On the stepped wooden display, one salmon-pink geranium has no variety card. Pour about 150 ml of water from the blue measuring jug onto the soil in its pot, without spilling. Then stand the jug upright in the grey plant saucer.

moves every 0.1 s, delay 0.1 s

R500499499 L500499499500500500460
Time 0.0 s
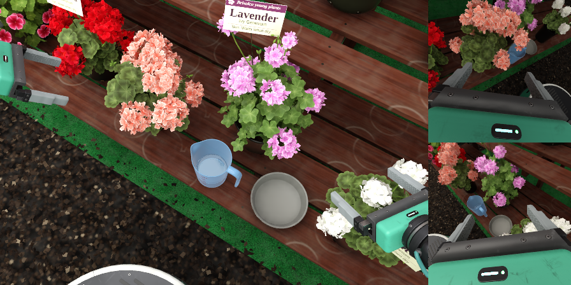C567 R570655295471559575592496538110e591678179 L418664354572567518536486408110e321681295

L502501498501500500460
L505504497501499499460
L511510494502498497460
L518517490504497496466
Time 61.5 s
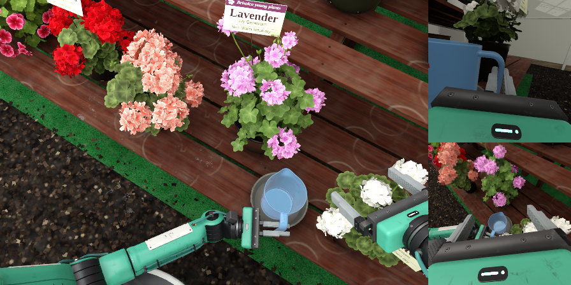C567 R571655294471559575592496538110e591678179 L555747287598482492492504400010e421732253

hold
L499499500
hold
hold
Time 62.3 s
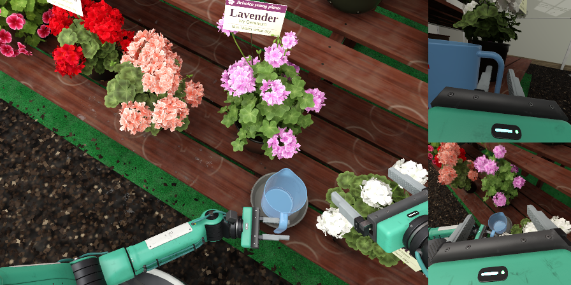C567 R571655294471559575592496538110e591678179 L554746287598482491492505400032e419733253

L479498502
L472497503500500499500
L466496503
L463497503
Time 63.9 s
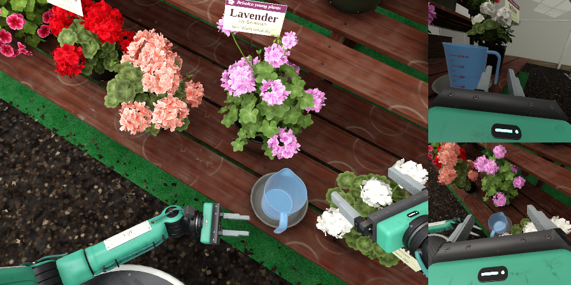C567 R571655294471559575592496538110e591678179 L527745289598481492492505400032e393736251

hold
hold
hold
hold
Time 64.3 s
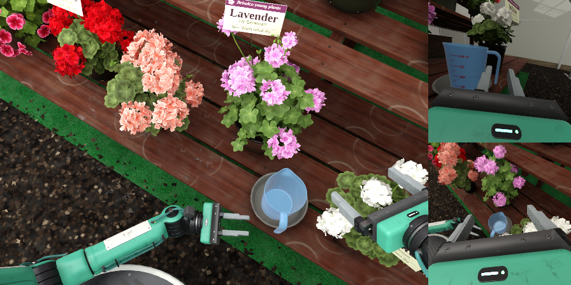C567 R571655294471559575592496538110e591678179 L527745289598481491492505400032e393736251

hold
hold
hold
hold
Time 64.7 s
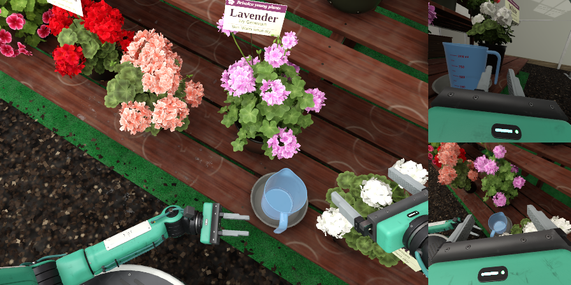C567 R571655294471559575592496538110e591678179 L527745289598481491492505400032e393736251

hold
hold
hold
hold
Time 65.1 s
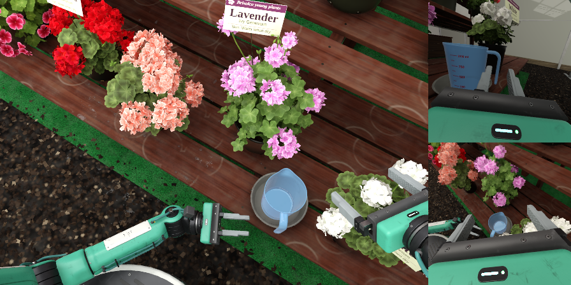C567 R571655294471559575592496538110e591678179 L527745289598481491492505400032e393736251

hold
hold
hold
hold
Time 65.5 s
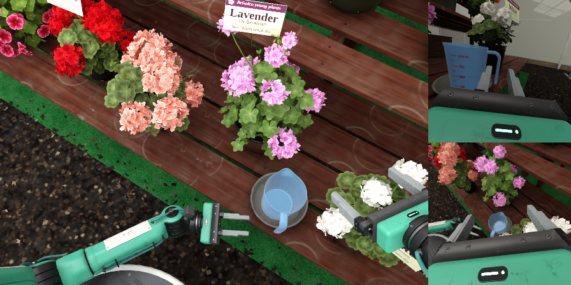C567 R571655294471559575592496538110e591678179 L527745289598481491492505400032e393736251

done
